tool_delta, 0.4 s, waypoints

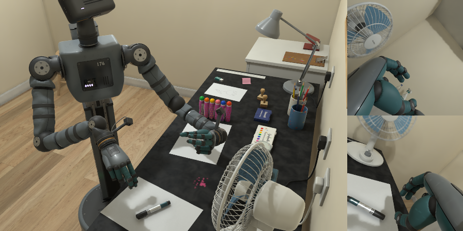R -162 741 726, 25 93 -27, 47 -36 -80, 33, tips 15 22 124, 23 71 125, 7 71 125, -10 41 64, -22 39 58. L 32 632 822, -90 -30 -31, -41 35 85, 43, tips 15 -18 125, 24 -76 125, 7 -76 126, -10 -40 66, -21 -39 60. Camera 880, -1 55 83, 100 2 0

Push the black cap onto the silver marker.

R496488464490502500499t500501500i500500500m500500500r500500502l500500501 L500500500t501500500i500499500m500500500r500500500l500500500
